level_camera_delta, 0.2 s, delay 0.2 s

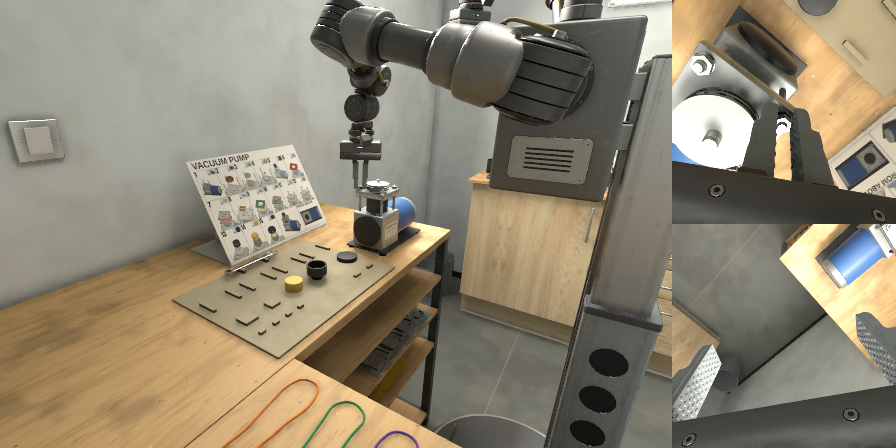R 376 -88 1179, -1 100 0, -91 -1 -41, 110. L 68 251 1030, 0 100 0, -99 0 16, 12. Base. Camera 444, 0 34 94, 100 0 0

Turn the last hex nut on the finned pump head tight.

R500500500 L497500503500617500496 B500500500
